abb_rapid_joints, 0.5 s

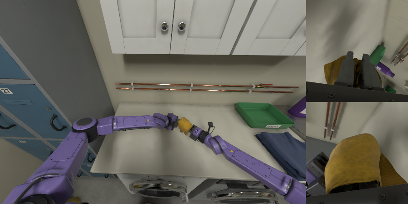R joints 53 58 103 107 48 0 77, 577 -92 135, 63 75 -21, 28 -47 -84, 12. L joints 75 27 88 93 -126 -37 -27, 603 -68 123, 56 -61 -56, 55 -24 80, 16. Torso joints 826. Base. Head 11 40. Camera 133 17 674, 75 15 -64, 20 -98 0
T_ROB_R: MoveAbsJ [52.9,58.2,102.9,107.4,47.8,-0.4,76.8], vmax, fine, tool0;
T_ROB_R: g_MoveTo 12.2;
T_ROB_L: MoveAbsJ [75.5,27.2,87.6,93.1,-125.9,-36.7,-27.2], vmax, fine, tool0;
T_ROB_L: g_MoveTo 16.1;
Set_torso [826.0];
Set_base [0.0,0.0,0.0];
Set_head [11.5,40.1];

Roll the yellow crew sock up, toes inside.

T_ROB_R: MoveAbsJ [53.3,57.9,102.3,107.3,47.9,-0.3,76.9], vmax, fine, tool0;
T_ROB_R: g_MoveTo 13.2;
T_ROB_L: MoveAbsJ [75.5,26.9,87.8,93.1,-126.0,-36.3,-27.1], vmax, fine, tool0;
T_ROB_L: g_MoveTo 9.0;
